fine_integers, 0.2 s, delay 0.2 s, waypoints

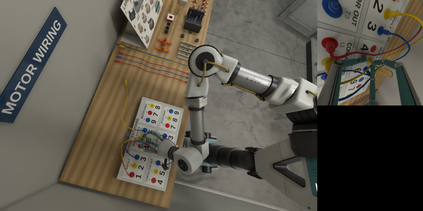R 547 -71 63, 58 -24 -78, 71 -32 63, 21, tips 0 -20 199, 8 14 197, -7 14 196. Base. Camera 565 -60 847, -10 -25 -96, -99 -7 12
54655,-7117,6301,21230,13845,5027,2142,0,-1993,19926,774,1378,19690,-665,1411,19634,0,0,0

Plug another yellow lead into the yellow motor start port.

55376,-7495,6655,21410,14014,4732,676,0,-1998,19924,-323,135,19288,539,219,19133,1,38,1
